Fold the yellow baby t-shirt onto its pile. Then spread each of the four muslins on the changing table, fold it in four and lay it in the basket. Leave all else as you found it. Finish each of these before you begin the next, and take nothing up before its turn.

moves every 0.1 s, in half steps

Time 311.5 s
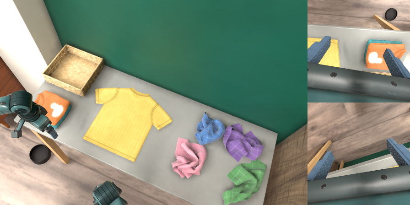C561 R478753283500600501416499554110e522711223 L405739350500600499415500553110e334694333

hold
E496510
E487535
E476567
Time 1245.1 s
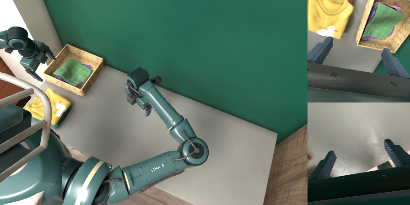C561 R499732376499600506568505427101e543693314 L399727414512599510533486593101e321678389

hold
hold
hold
hold
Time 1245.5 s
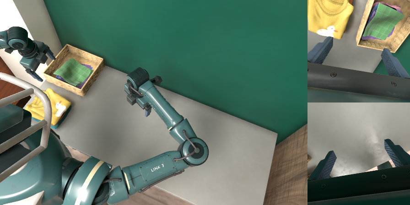C561 R499732376499600506568505427101e543693314 L399727414512599510533486593101e321678389

done
